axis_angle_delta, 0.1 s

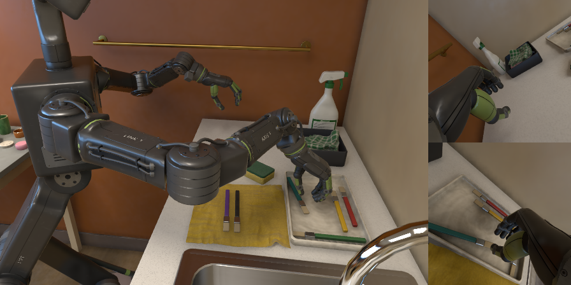R 605 -317 978, -4 1 -100, 91 -40 -4, 19, tips 15 30 124, 21 64 125, 4 64 125, -12 65 121, -27 67 109. L 543 139 1067, 33 -10 -94, -89 29 -35, 41, tips 15 -19 124, 21 -75 125, 4 -75 125, -13 -76 122, -28 -77 109. Base. Camera 156 -904 1483, 27 85 -46, 95 -30 0

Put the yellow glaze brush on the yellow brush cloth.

right position: 3.0 -0.9 -0.2; rotation: 0.57 0.10 -0.82 0.9; gripper: 2.0; thumb: 0.0 0.0 0.0; index: 0.0 -0.1 0.0; middle: 0.0 0.0 0.0; ring: 0.0 0.0 0.0
left position: 0.0 0.0 0.0; rotation: -0.29 -0.95 -0.14 0.1; gripper: 4.1; thumb: 0.0 0.0 0.0; index: 0.0 0.0 0.0; middle: 0.0 0.0 0.0; ring: 0.0 0.0 0.0; little: 0.0 0.0 0.0
base: 0.0 0.0 0.0
